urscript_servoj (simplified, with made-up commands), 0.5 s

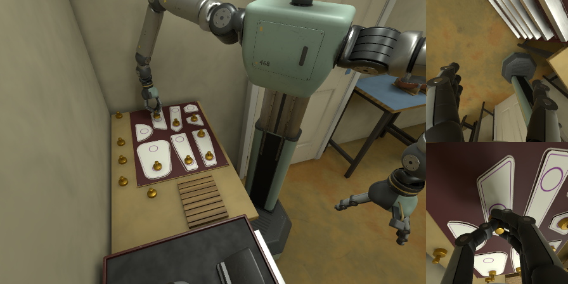R joints 35 104 -111 88 -14 24 -57, 89 -666 917, 4 17 -98, -75 66 9, 1, tips 0 -7 144, 23 -1 143, 0 12 147, -23 8 146. L joints 127 75 -135 127 -78 2 -131, 379 381 1116, -1 0 -100, 0 -100 0, 126, tips 0 76 145, 23 -74 147, 0 -74 147, -23 -74 147. Torso joints 921. Base. Camera 866 166 1676, -64 -37 -67, -51 86 2
right: servoj([0.6104, 1.8239, -1.9441, 1.5278, -0.2445, 0.4258, -0.9975])
right: rq_move(253)
right: set_thumb([0.000, -0.007, 0.144])
right: set_index([0.023, -0.001, 0.143])
right: set_middle([0.000, 0.012, 0.147])
right: set_ring([-0.023, 0.008, 0.146])
left: servoj([2.2199, 1.3038, -2.3556, 2.2234, -1.3564, 0.0413, -2.2824])
left: rq_move(0)
left: set_thumb([0.000, 0.076, 0.145])
left: set_index([0.023, -0.074, 0.147])
left: set_middle([0.000, -0.074, 0.147])
left: set_ring([-0.023, -0.074, 0.147])
set_torso([0.921])
set_base([0.000, 0.000, 0.0000])

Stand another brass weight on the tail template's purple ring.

right: servoj([0.6082, 1.7918, -1.9823, 1.5013, -0.1995, 0.4232, -0.9823])
right: rq_move(255)
right: set_thumb([0.000, 0.007, 0.136])
right: set_middle([0.000, -0.002, 0.141])
right: set_ring([-0.023, -0.003, 0.141])
left: servoj([2.2200, 1.3046, -2.3558, 2.2243, -1.3568, 0.0407, -2.2822])
set_base([0.000, 0.000, 0.0001])
